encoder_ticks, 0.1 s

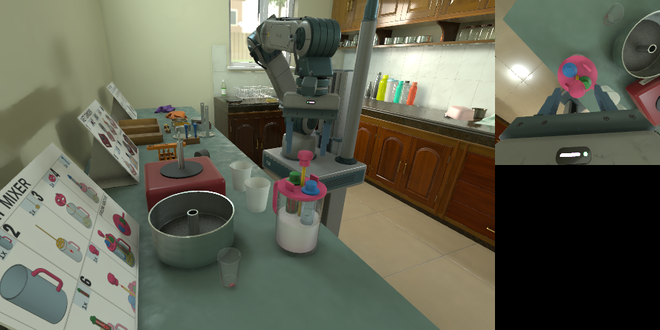R joints -12 41 68 80 -37 84 29, 393 430 262, 0 0 -100, 77 -64 0, 64. Torso joints 504. Base. Camera 769 861 447, -43 -82 -38, -89 46 1
1907,2509,2820,2959,1627,3002,2373,64,504,0,0,2048

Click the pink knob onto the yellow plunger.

1922,2465,2842,2928,1660,3059,2355,104,504,0,0,2048
